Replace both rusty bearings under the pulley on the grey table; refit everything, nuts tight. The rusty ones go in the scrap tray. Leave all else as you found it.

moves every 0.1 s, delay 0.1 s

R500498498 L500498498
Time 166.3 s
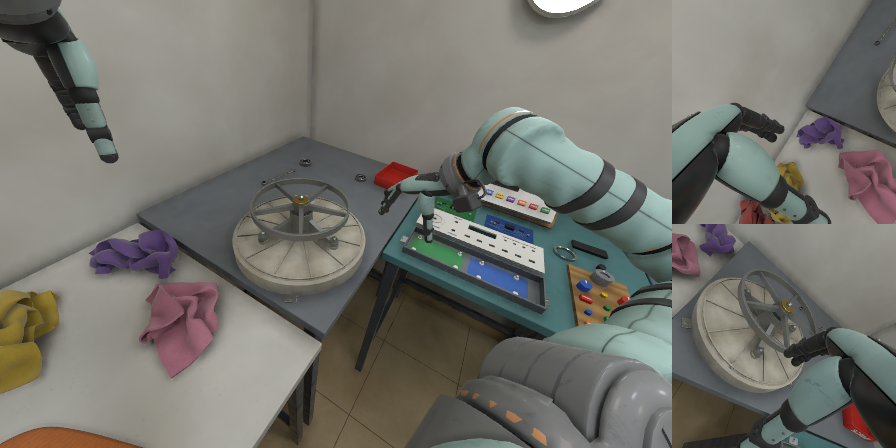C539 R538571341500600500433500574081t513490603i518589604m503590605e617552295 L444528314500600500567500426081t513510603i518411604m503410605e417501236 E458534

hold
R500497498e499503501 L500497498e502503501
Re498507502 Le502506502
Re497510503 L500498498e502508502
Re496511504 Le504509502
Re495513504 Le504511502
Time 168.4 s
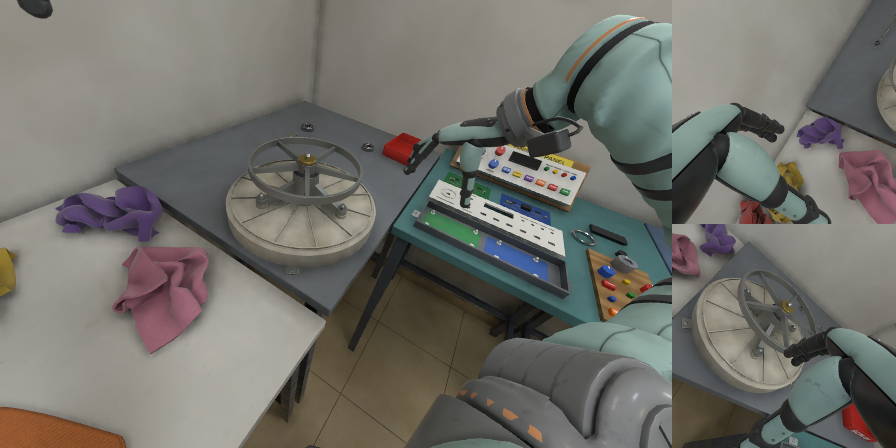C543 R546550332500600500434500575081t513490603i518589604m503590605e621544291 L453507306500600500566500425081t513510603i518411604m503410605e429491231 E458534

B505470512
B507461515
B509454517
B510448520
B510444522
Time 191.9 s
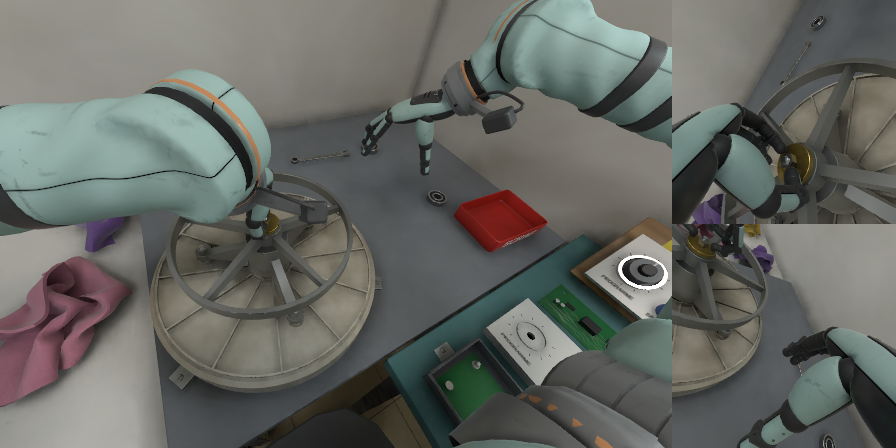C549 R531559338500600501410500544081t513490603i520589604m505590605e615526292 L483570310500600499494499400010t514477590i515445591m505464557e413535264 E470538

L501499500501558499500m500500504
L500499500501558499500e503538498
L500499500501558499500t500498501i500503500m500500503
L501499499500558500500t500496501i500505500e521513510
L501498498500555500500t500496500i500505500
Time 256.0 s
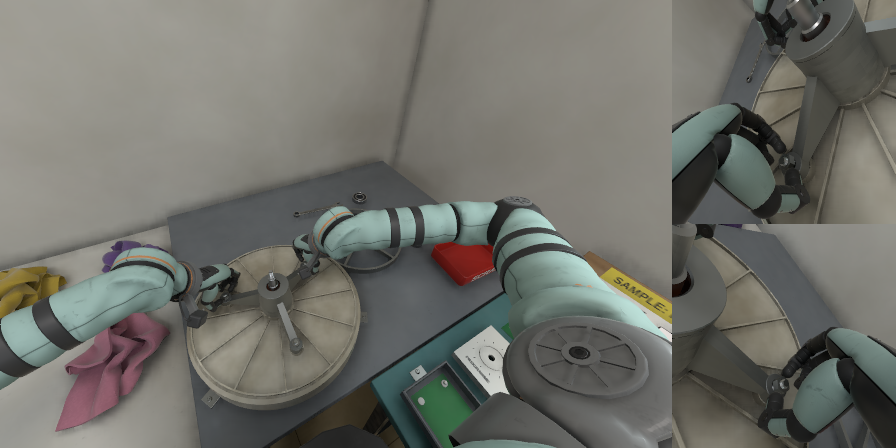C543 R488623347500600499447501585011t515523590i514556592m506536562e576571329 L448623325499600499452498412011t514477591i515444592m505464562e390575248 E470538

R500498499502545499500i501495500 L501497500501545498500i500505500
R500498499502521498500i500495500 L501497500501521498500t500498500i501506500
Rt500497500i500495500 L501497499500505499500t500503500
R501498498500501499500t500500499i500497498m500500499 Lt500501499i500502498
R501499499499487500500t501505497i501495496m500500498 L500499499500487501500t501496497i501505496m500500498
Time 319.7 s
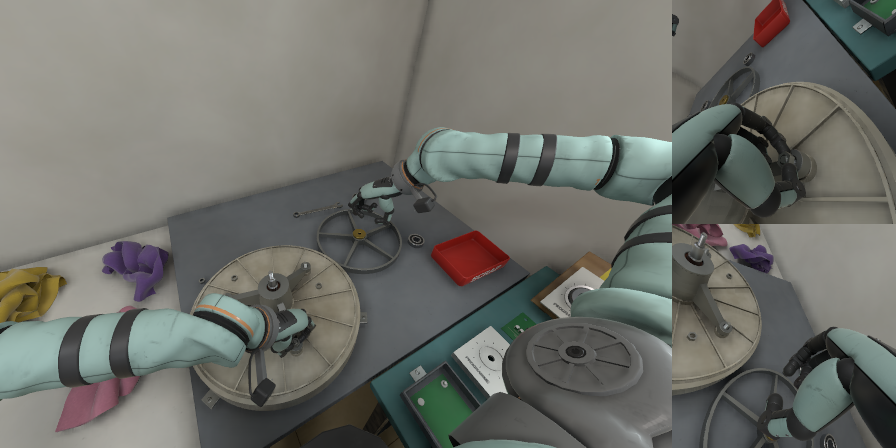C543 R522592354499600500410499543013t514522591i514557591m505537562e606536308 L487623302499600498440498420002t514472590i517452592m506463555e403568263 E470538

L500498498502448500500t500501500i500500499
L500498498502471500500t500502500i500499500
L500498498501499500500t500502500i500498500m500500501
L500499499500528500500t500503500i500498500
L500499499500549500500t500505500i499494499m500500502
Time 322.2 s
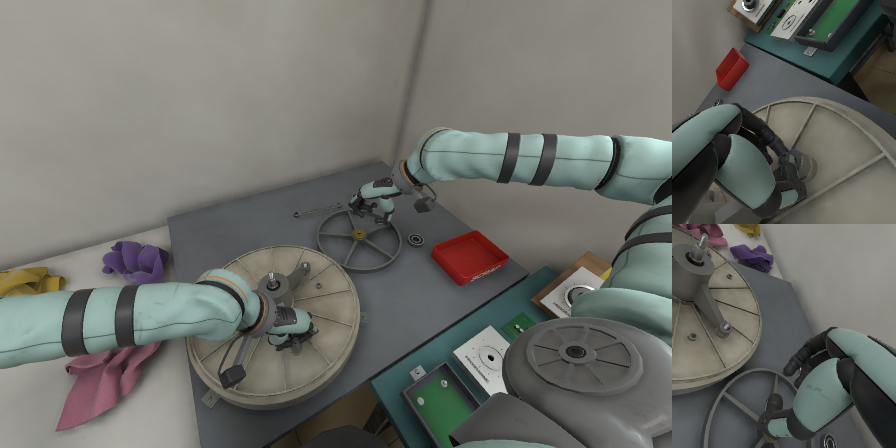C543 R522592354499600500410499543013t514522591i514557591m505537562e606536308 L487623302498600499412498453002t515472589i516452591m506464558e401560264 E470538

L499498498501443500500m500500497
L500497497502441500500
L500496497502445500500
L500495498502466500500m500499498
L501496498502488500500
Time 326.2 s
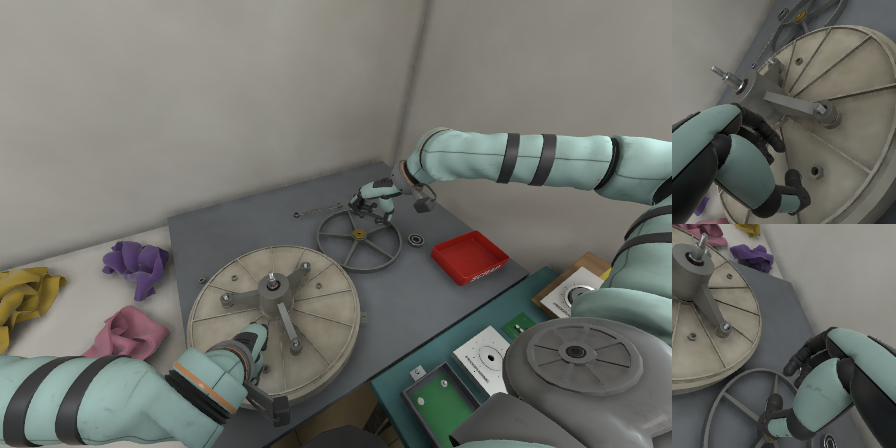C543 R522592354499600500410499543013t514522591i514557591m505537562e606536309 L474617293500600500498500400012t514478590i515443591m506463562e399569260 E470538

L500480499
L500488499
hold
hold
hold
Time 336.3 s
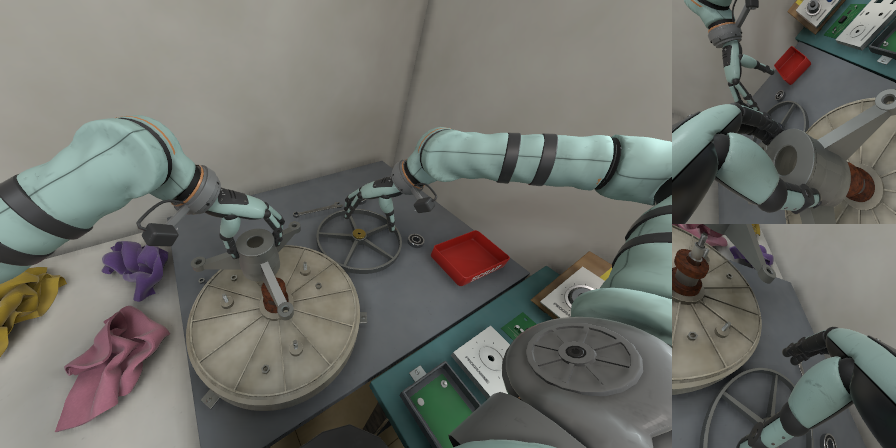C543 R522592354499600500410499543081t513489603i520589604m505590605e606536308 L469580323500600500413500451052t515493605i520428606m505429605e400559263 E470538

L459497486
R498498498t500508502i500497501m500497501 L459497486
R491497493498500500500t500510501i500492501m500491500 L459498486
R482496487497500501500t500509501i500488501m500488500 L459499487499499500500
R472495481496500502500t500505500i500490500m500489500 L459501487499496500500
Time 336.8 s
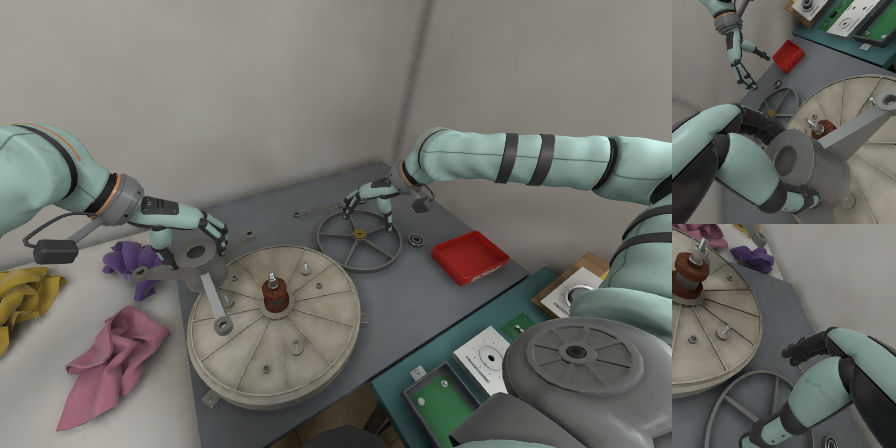C543 R521592353499600499410500543078t513495604i520585606m505586606e606536309 L448580316500600501413501451052t514493605i520428606m505429605e387560250 E470538

R463493477494500503500t500505500i500497499m500495500 L459502487500493500500
R457492473493500503500t500502500i500502500m500499500 L459505487500490501500
R453492470493500504500t500507500i500499500m500497499 L460507487500487501500
R452492469492500504500t500502500m500499500 L463509488500485500500
R453492470492500504500t500506500i500496500m500497500 L466510489500484500500
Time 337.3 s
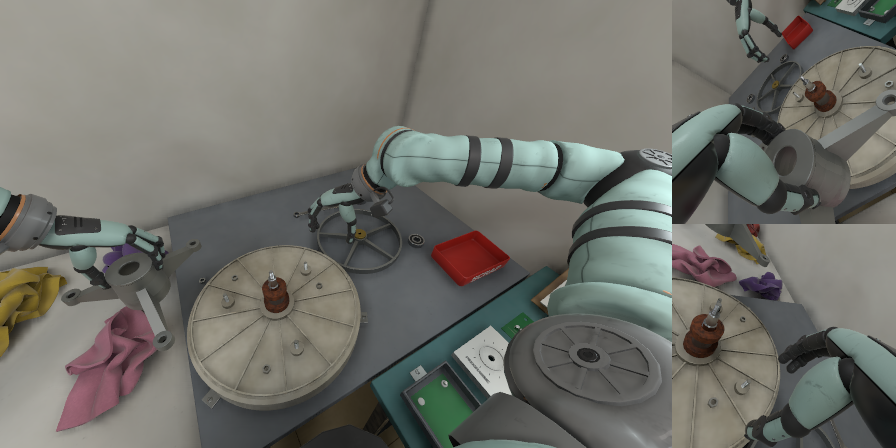C543 R500589340494599488410500543062t513503604i520577606m505576605e596544321 L425584310500600500422500438052t514493605i520428606m505429605e378562233 E470538

R458493473493500504500t500499500i501499500m500500501 L467511490500483500500t500461490i499520497
R464494476494500504500 L469511490500483500500e494506476
R472495481495500503500i500501500m500501500 L474508491500486501500
R480496486497500502500 L480506493499489501500
R491497492 L490502496500494500500
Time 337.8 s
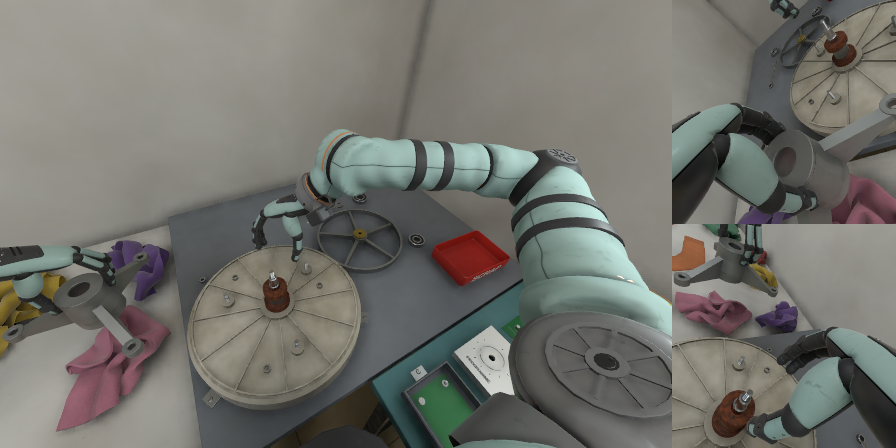C543 R478586326488596475410501543058t513504604i520575606m505575606e578550332 L407591305500600501444501417052t512493605i521429606m505429605e374564218 E470538

L498498498500498500500
R502498500500500501500 Lt504461489
hold
R501499499
hold
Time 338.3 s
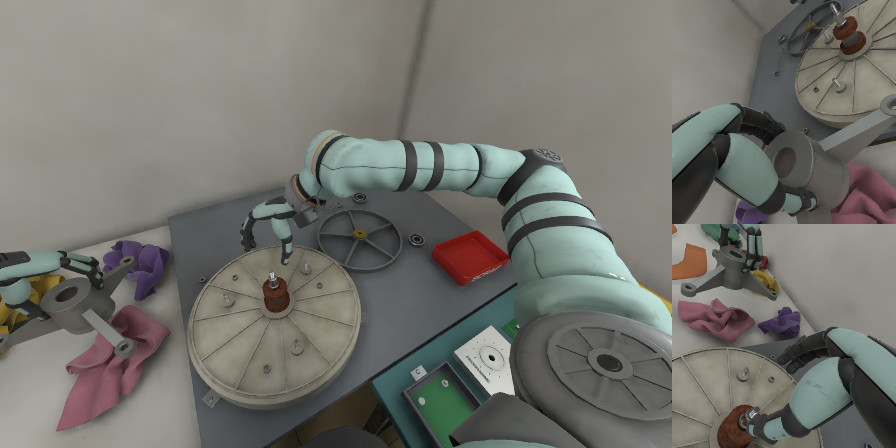C543 R475585324487596474410500543059t513504604i520575606m505575605e575551333 L404592304500600500449500414052t511493604i521429606m505429605e373564216 E470538

hold
L502497500t505461489
hold
hold
hold
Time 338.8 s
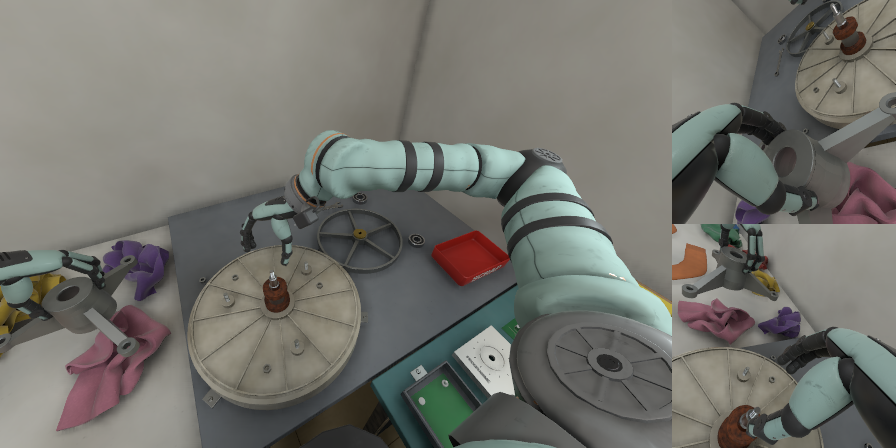C543 R475586324487596474410500543059t513504604i520575606m505575605e576551333 L405592305500600500449500414052t513493605i521429606m505429605e374564217 E470538

hold
R501498499
hold
R501498499e499500501 Le499503502
R501498499e499502502 L501496498e498504503
Re498505503 Le497505503
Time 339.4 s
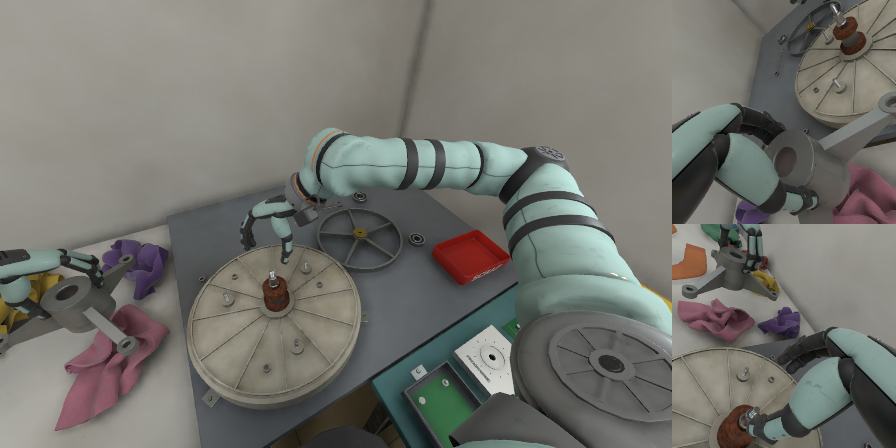C543 R475584324487596474410500543059t513504604i520575606m505575605e576549332 L405591304500600500449500414052t513493605i521429605m505429605e374563216 E470538

Re498505503 Le497504504
R501497499e498506503 Le497505504
Re498507504 Le497507505
Re497509504 L501496499e496508506
Re497510505 Le496508506
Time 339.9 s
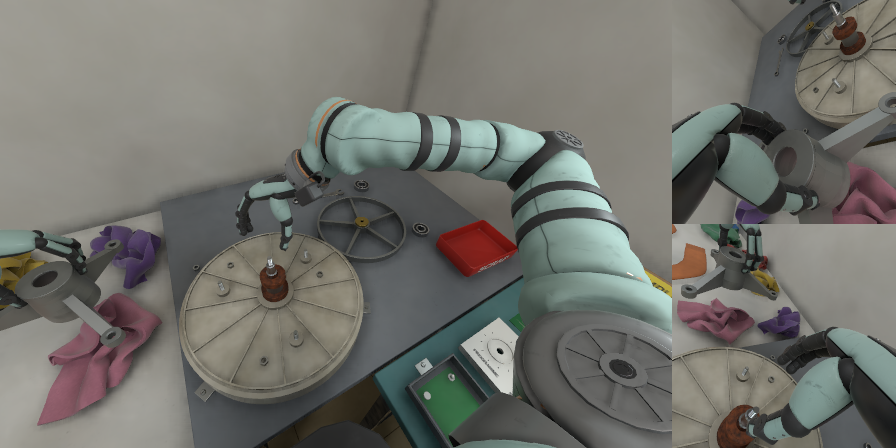C544 R477575320487596474410500543059t513504604i520575606m505575605e577544330 L407582300500600500449500414052t513493605i521429605m505429605e374558214 E470538

Re497509505 L501496499e496508506
Re497510505 Le496508506
Re496511505 Le496509507
Re496511505 Le496509507
Re495512505 Lt504461490m499519496e496510507
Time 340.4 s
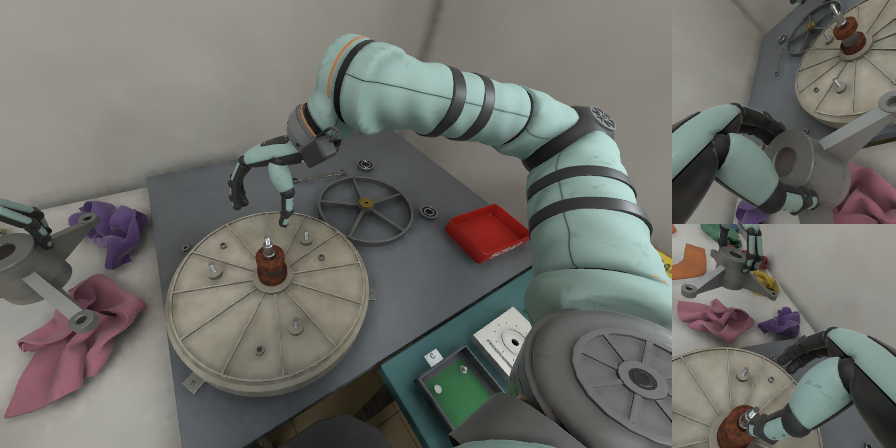C547 R481563315487596474410500544059t513504604i520575606m505575605e580536326 L410569295500600500448500414052t513493605i521429605m505429605e374549211 E470538

Re495511505 Le496510508
Re495513506 Le496511508
Re494514506 Le496512509
Re493514507 Le497512510
Re493514506 Le497511509
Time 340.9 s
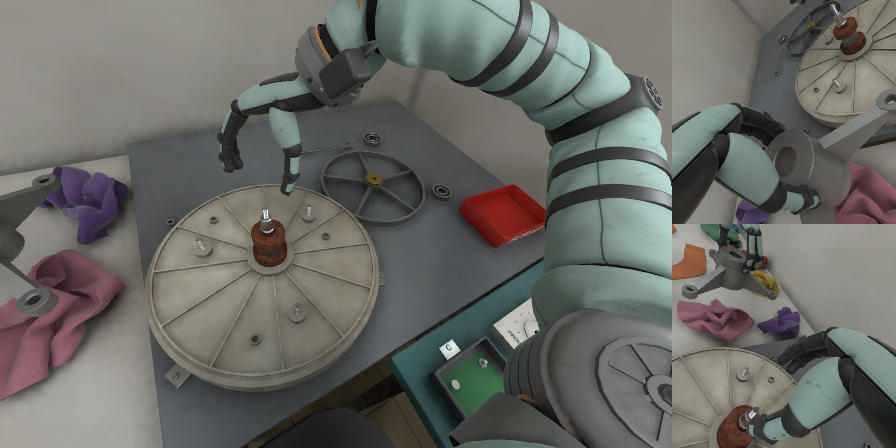C550 R485548307487596474410500544059t513504604i520575606m505575605e582527321 L415554288500600500448500415052t514493605i521428605m504429605e376540208 E470538

Re493514506 L501497499e497511509
Re492515507 Le497513511
R500499499e493512506 Le498510509
Re495509505 L501498499e499507508
R501499498e496507503 Le500506507
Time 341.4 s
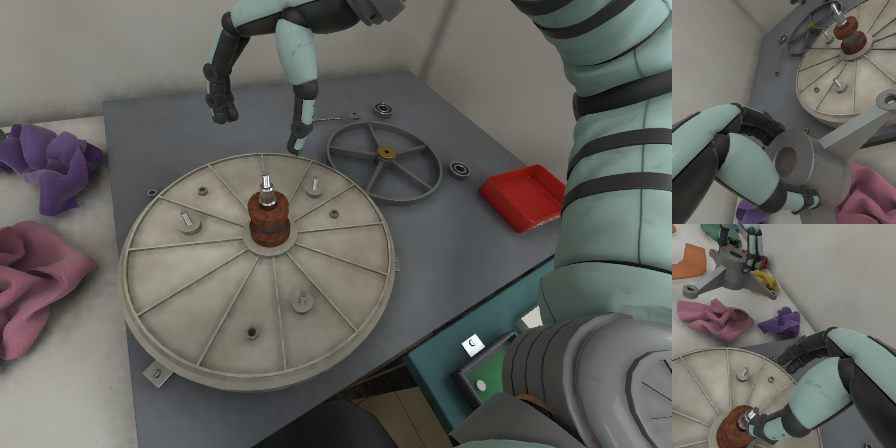C553 R489534300487596474411500545059t513504604i520575606m505575605e583521316 L419540282500600500447500415052t514493605i521428605m504429605e378533206 E470538

Re497507503 Le499507505
R501500500 L501499499
hold
hold
Lt502461489i498520497
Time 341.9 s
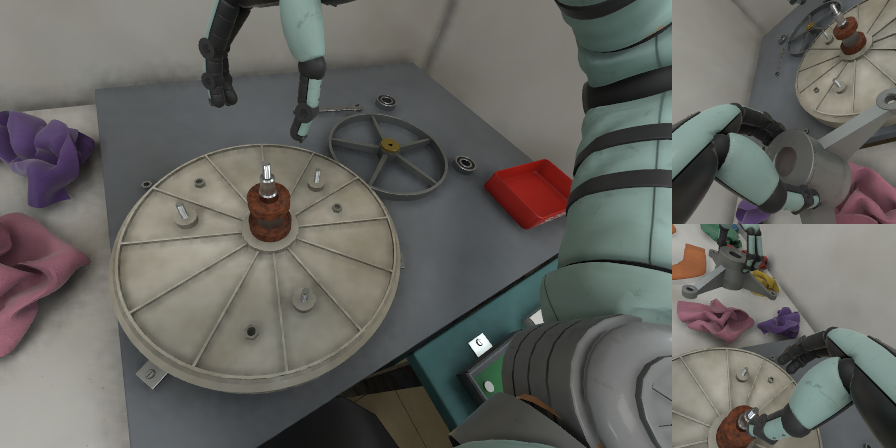C554 R490531299487596474411500545059t513504604i520575606m505575605e583519316 L420537280500600500447500415052t514493605i521428605m504429605e378531206 E470538

L501498499
hold
R501502499
R502513499
R502524499
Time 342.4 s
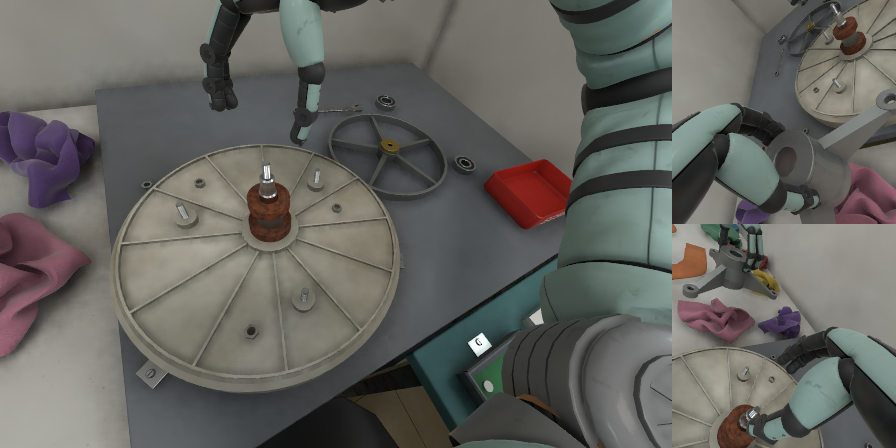C554 R490533299487596474411500545059t513504604i520575606m505575605e584520316 L420537280500600500447500415052t514493605i520428605m504429605e378531206 E470538

R501532499 Lt501461489
R501537499
R501536500
R501531499
R501523499
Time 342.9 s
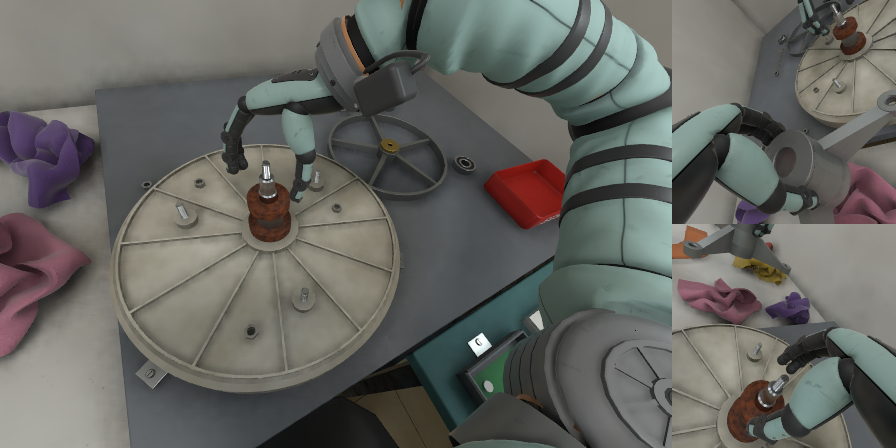C554 R490551299487596474411500545059t513504604i520575606m505575605e587527316 L420537280500600500447500415052t513493605i520428605m504429605e378531206 E470538

R501515499t500504500i500498500m500497500
R501507499t500505500i500496500m500495500
Rt500505500i500496500m500495500
R501499499t500505500i500496500m500495500
Rt500504500i500496500m500495500
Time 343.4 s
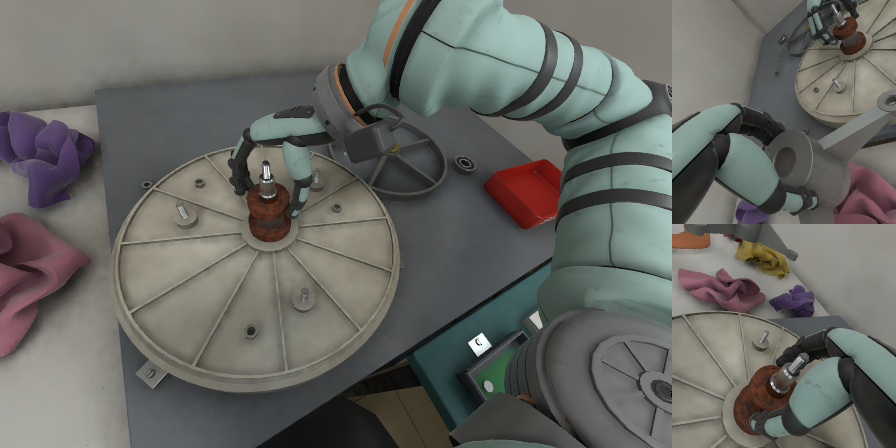C554 R490558299487596474411500545050t513508605i520571605m505570605e589531317 L420538280500600500447500415052t513493605i520428605m504429605e378531206 E470538

Rt500504500i500495500m500495500
Rt500499500i500495500m500495500
Ri500495500m501500500
Ri500495500
Rt500502500i500499500m500499500
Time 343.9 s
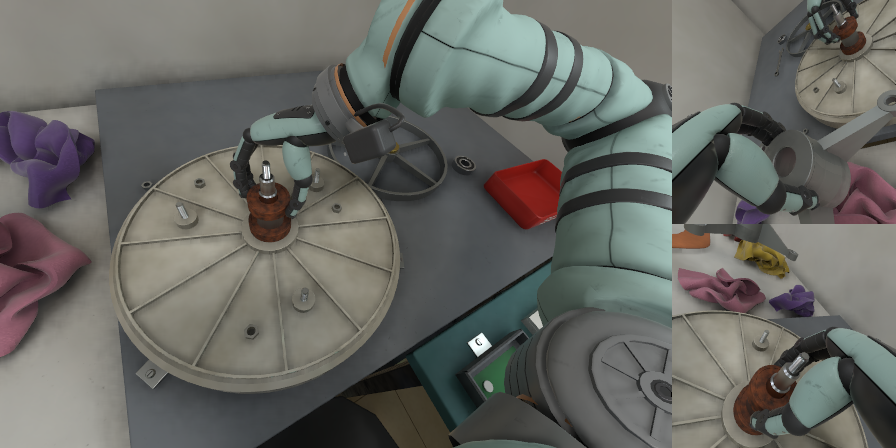C554 R491558299487596474411500545044t513509605i520565606m506566606e589531317 L420538281500600500447500415052t513493605i520428605m504429605e378531206 E470538

Rt500509499i500496499m500494499
Rt501517498i499493499m499491498
R501499499t501520497i499490498m499490497
hold
Rt501520496i499489498m500490497
hold
R501498499
R501494499
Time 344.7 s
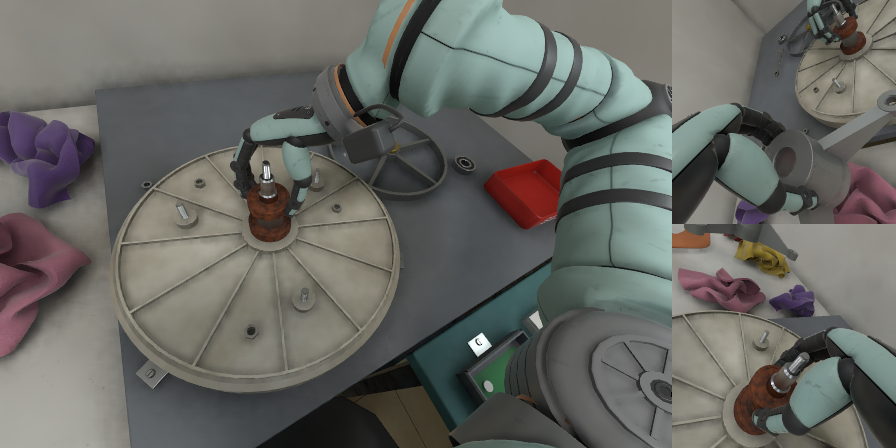C554 R491558299487596474411500545040t513512604i520564605m505564605e589531317 L420538281500600500447500415052t513493605i520428605m504429605e378531206 E470538

R501489499
R501483499
R501477499
R501472499
R500471499
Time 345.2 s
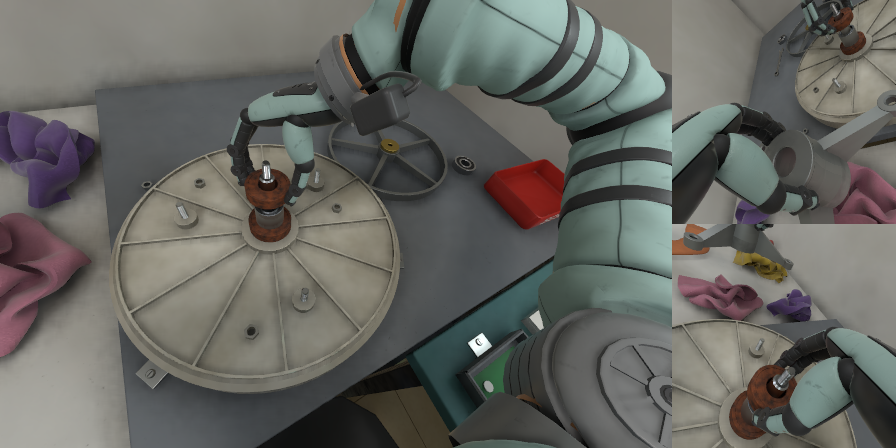C554 R491551299487596474411500545040t513512604i520564605m505564605e588528316 L420538280500600500447500415052t513493605i520428605m504429605e378531206 E470538

R500473499
R501477499
R501486499
hold
hold
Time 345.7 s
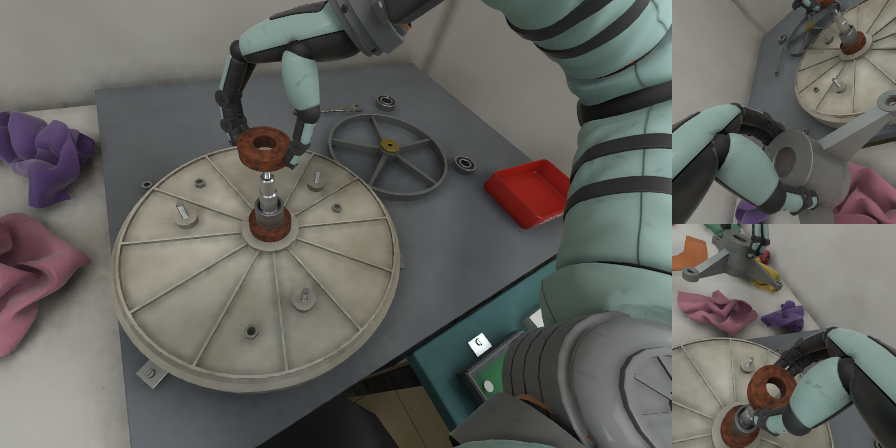C554 R490539299487596474411500545040t513512604i520564605m505564605e586523316 L420538281500600500447500415052t513493605i520428605m504429605e378531206 E470538

hold
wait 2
R502498498
hold
Lt501461489m501519495
hold
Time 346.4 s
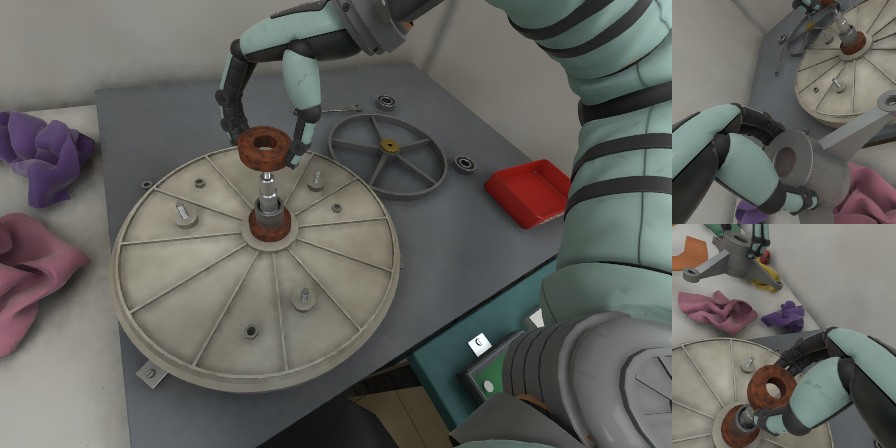C554 R491539299487596474411500545040t513512604i520564605m505564605e586523316 L420538281500600500447500415052t513493605i520428605m504429605e378531206 E470538

hold
Re498505503
Re493513508
Re486521511 Lt504462490i497520497
Re484526513
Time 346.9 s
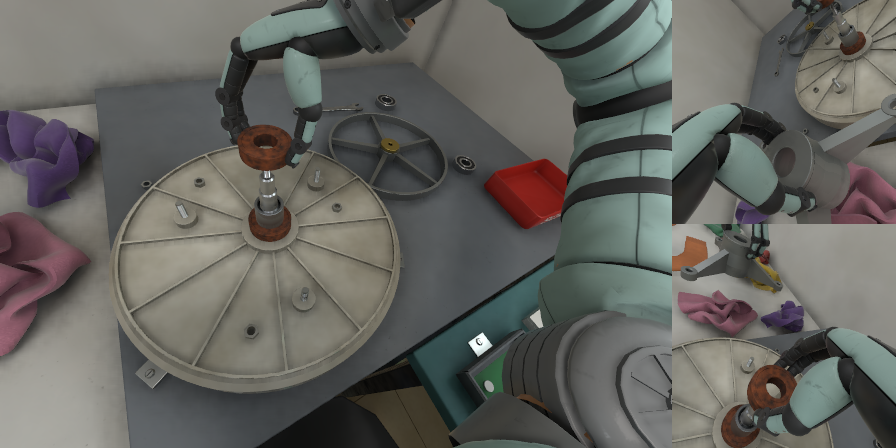C554 R491538299487596474411500545040t513512604i520564605m505564605e585524317 L420537280500600500447500415052t511493604i521429605m506428605e378531206 E470538

Re482527512
R506498500500502500500e491521507
R515496503500504500500 Lt505462490
R527497507500507500500
R540502512500511500500
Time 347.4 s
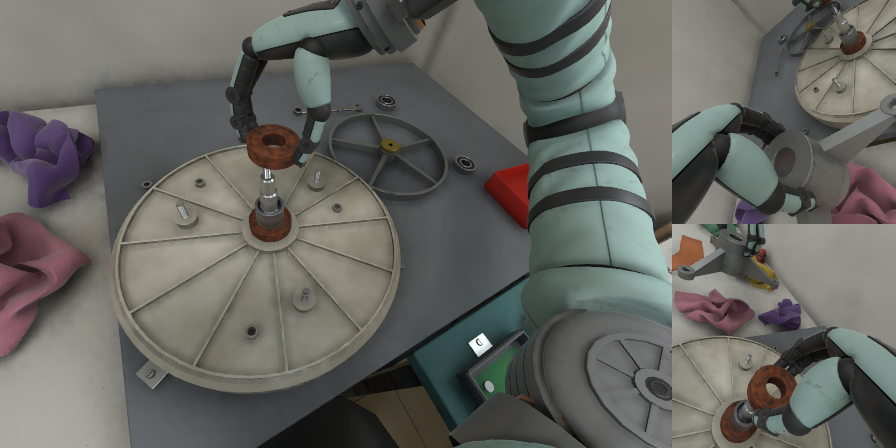C554 R494538300486596474412500548040t513512604i520564605m505564605e582535320 L420538280500600500447500415052t511493604i520428605m506428605e378531206 E470538

R546506514500512500500e554500467
R544507513500512500500e552498462
R541506512500511499500e541504466
R542507512500511498500e527524479
R548509515500513499500e519545486
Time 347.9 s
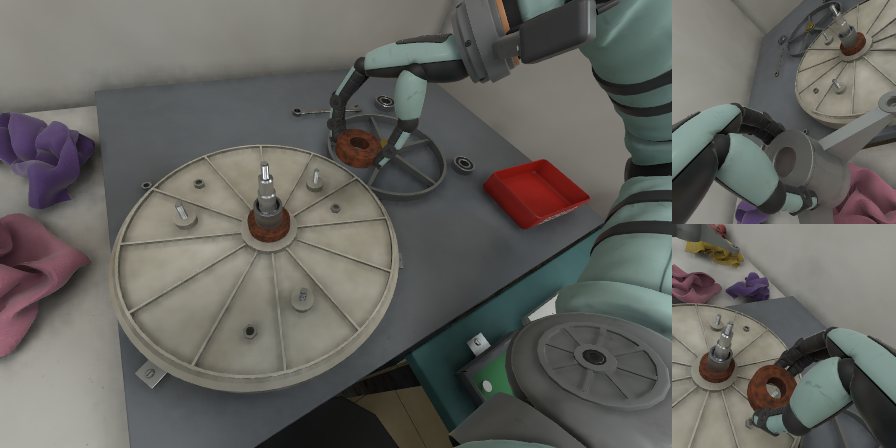C554 R515542308480595478424499566040t513512604i520564605m505564605e608535303 L419538281500600500447500415052t513493605i520428605m506429605e378532206 E470538

R556510518500515499500e518550483
R559510518500516499500e517545478
R560509517500517499500e515539475
R559509517500517499500e513532474
R558510518500517499500e511527474
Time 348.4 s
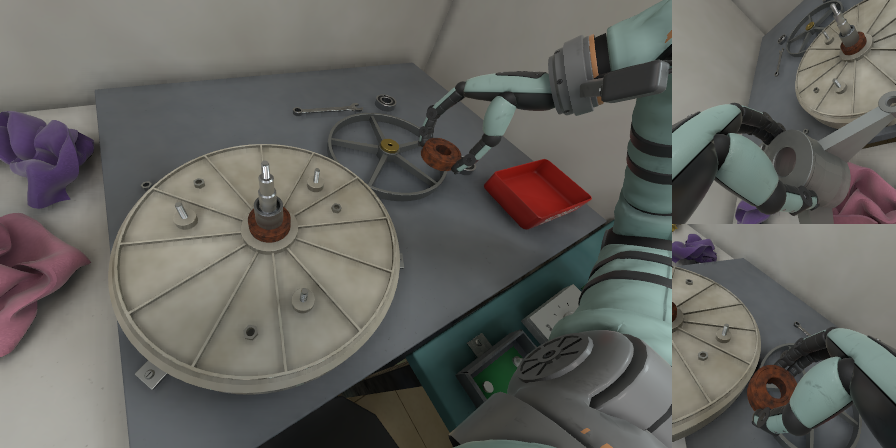C554 R545548317474595484446499584040t513512604i520564605m505564605e618560291 L419538281500600500447500415052t513493605i520428605m506429605e378531206 E470538

R558511518500516499500e509523474
R558510518500516499500e509517474 Lt504461489
R502498500500501500500
R503498500
hold
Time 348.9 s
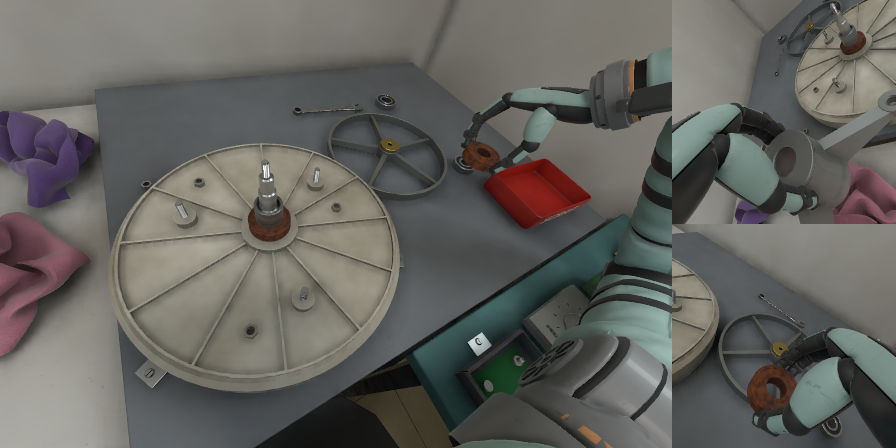C554 R561550322472595488460499592040t512512604i520564605m505564605e621568284 L419537281500600500447500415052t513493605i520428605m506429605e378531206 E470538

hold
hold
hold
Re507490492
Re514484484
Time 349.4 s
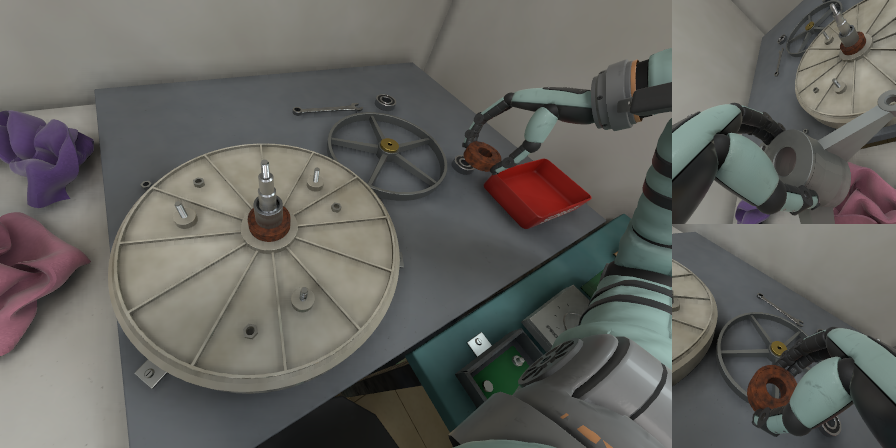C554 R561551323472595489460499592040t512512604i520564605m505564605e621568284 L419537281500600500447500415052t513493605i520428605m506429605e378531206 E470538

Re514480482
Re513479482
Re512476481
Re511475481
Re509474481 Le500500501
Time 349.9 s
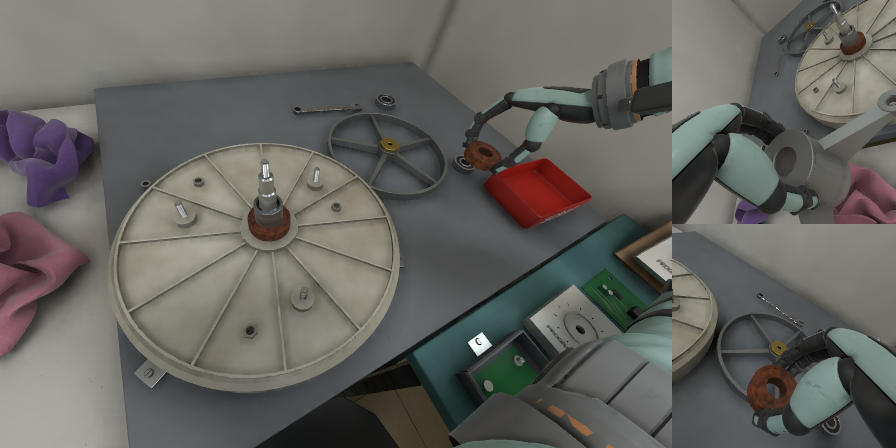C554 R561550323472595488460499592040t512512604i520564605m505564605e629557273 L419537281500600500447500415052t513493605i520428605m506429605e378531206 E470538

Re507475483
Re505478486
hold
hold
hold
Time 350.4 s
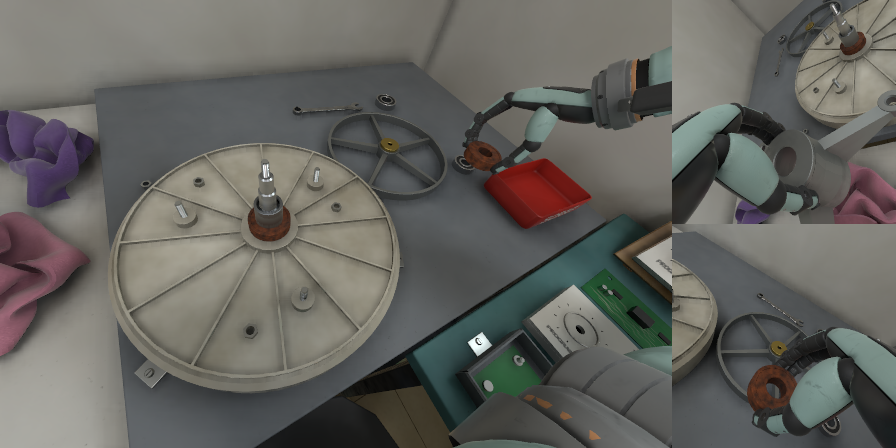C554 R561550323472595489460499592040t512512604i520564605m505564605e632545265 L419537281500600500447500415052t513493605i520428605m506429605e378531206 E470538

L500498499
R500499498
Re501495499 L500498498e501500501
Le501498499
Re502490498 Le501495498
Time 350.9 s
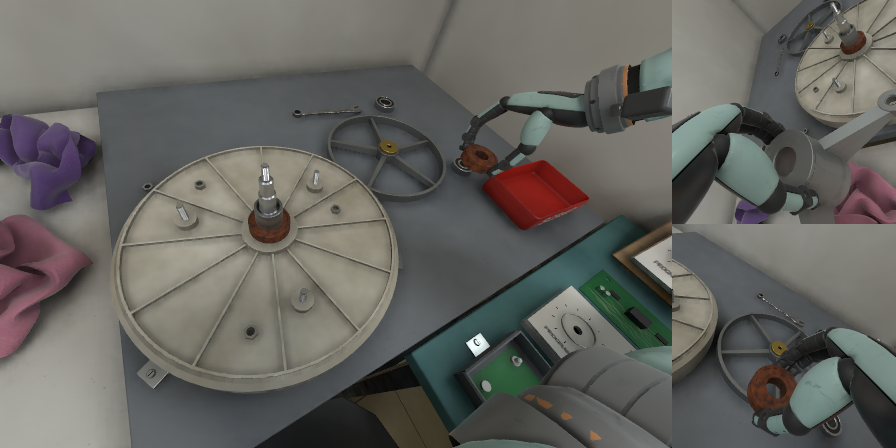C553 R560553324472595489460499592040t512512604i520564605m505564605e632547265 L419539281500600500447500415052t513493605i520428605m506429605e378533206 E470538

R501500499e502489498 Le501495498
Re502487497 L500499500e502493496
Re502486497 Le502492496
Re502485497 Le503492496
Re503483497 Le503491495
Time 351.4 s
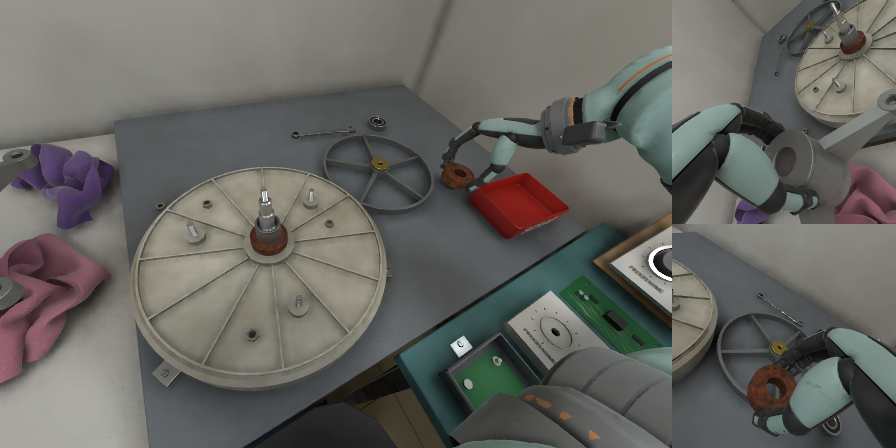C551 R557562329472595488460499592040t512512604i520564605m505564605e631550268 L416549286500600500448500415052t513493605i520428605m506429605e376538208 E470538

Re503481496 Le504489494
Re503481497 Le504490495
Re502481497 Le504490495
Re502482498 Le504491496
Re502482498 Le504491496
